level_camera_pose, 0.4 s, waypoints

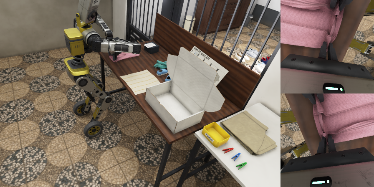R -168 1027 1709, -7 99 13, 86 0 51, 8. L -223 1026 1802, 7 99 -12, -86 0 -51, 7. Base. Camera 1824, 5 64 76, 100 -8 0
R458757677493599513586500551008 L444757701507599488414500449007 B500500500

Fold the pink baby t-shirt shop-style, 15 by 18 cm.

R459757678493599512586500551008 L445757701507599488414500449007
